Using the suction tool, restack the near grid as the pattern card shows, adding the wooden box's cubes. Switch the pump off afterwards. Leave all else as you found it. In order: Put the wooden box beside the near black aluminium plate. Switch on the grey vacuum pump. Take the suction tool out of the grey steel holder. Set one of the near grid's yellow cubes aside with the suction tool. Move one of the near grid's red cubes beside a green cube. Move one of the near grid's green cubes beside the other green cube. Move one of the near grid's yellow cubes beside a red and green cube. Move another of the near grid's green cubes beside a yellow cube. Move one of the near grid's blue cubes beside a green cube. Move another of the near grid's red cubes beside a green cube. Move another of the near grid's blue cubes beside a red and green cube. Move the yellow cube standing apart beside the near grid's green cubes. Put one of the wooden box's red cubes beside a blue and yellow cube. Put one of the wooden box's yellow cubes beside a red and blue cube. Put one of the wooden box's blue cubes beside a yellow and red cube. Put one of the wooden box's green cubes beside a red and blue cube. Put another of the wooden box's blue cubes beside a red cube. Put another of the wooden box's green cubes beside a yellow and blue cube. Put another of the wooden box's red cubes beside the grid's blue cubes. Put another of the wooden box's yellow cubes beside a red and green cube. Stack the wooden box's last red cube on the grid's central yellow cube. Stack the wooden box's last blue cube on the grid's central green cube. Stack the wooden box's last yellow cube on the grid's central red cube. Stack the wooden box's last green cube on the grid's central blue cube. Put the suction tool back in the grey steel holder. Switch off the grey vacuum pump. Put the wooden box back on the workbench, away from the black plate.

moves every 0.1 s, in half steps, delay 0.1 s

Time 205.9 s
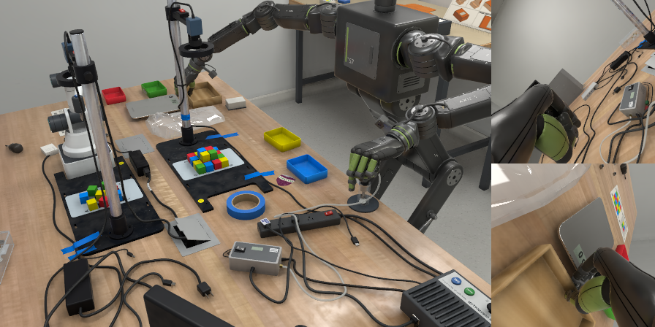C531 R432709745494589545414518452000t513537624i517553625m504551625r488548620l472549610e520625735 L555660486459583461579553530000t521456580i517452625m506456574r490460566l478461560e667612514

Rt503529487m500493496
hold
R501496497
R500496496
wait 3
R502498499t502515495i502489496m500497498r500499500
Rt500501500i500499500m500499500r500499500
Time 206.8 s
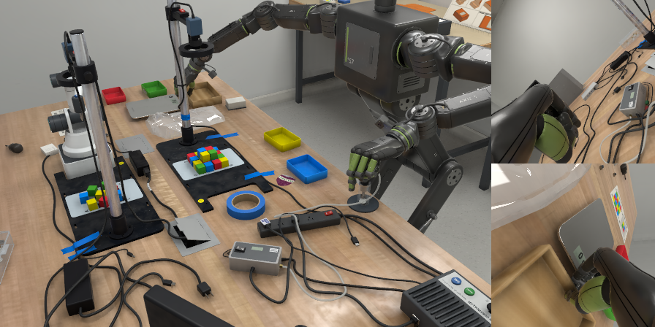C531 R431709744493589544414518452001t513537624i517553625m504551625r488548620l472549610e520625735 L555660486459583461579553530000t521456580i517452625m506456574r490460566l478461560e667612514

Rt500498500i499502500m500502500r500502500l500502500
Rt500496500i499505500m500504500r500503499l500505500
Rt500493499i500508499m500511501r500509500l500511500
Rt501494500i502509500m500508500l500514500
Rt502499500i502505500m500506500r500510502l500510500
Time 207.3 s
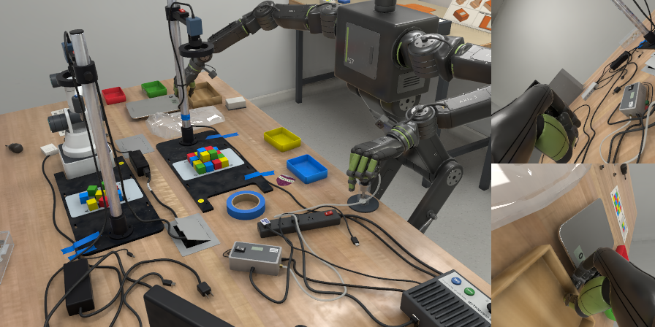C531 R431709744494589545414518452017t513529624i517561625m504560625r488556620l472560610e520625735 L555660486459583461579553530000t521456580i517452625m506456574r490460566l478461560e667612514

Ri503501500r500507502l500505500
Rm500503501
Ri502500500r500502500
Rm500503501
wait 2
R500486500t500489500i500511500m500515500r500510500l501510500
